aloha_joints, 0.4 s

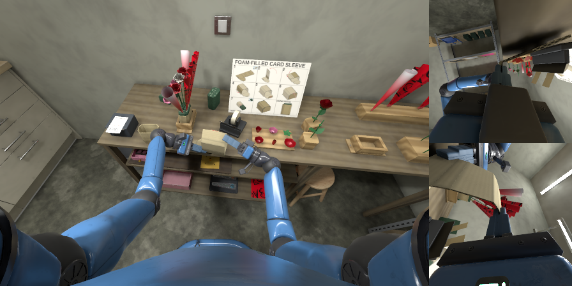R joints 4 1 91 104 -65 -43, 548 -51 168, 47 85 23, -64 15 75, 2. L joints 4 24 65 64 -96 63, 565 54 44, -5 -90 -44, 91 -22 35, 2. Torso joints 638. Base. Head 0 54. Camera 103 0 754, 58 0 -81, 0 -100 0
[0.076, 0.418, 1.134, 1.109, -1.681, 1.100, 0.02, 0.068, 0.021, 1.590, 1.812, -1.133, -0.755, 0.02, 0.638, 0.000, 0.000, 0.000, 0.000, 0.949]

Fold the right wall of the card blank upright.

[0.066, 0.475, 1.031, 1.084, -1.715, 1.176, 0.00, 0.075, 0.061, 1.548, 1.704, -1.084, -0.427, 0.00, 0.638, 0.000, 0.000, 0.000, -0.002, 0.948]
